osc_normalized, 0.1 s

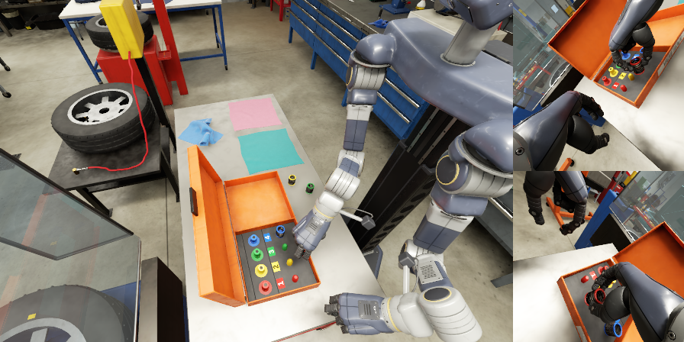R 398 183 124, 0 0 -100, 85 52 0, 21, tips 14 28 124, 24 62 125, 6 65 125, -10 43 56, -22 42 51. L 376 358 144, 0 0 -100, -90 43 0, 33, tips 15 -23 125, 23 -71 126, 7 -71 125, -10 -40 66, -22 -39 60. Base. Camera 609 397 817, -16 -61 -77, -97 26 -1

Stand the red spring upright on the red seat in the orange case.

[0.074, 0.077, -0.017, 0.007, -0.003, -0.011, 0.87, 0.000, 0.000, 0.000, 0.000, 0.000, 0.000, 0.000, 0.000, 0.000, 0.000, 0.000, 0.000, 0.000, 0.000, 0.000, 0.000, 0.000, 0.000, 0.000, 0.000, 0.000, 0.32, 0.000, 0.000, 0.000, 0.000, 0.000, 0.000, 0.000, 0.000, 0.000, 0.000, 0.000, 0.000, 0.000, 0.000, 0.000, 0.000, 0.000, 0.000]
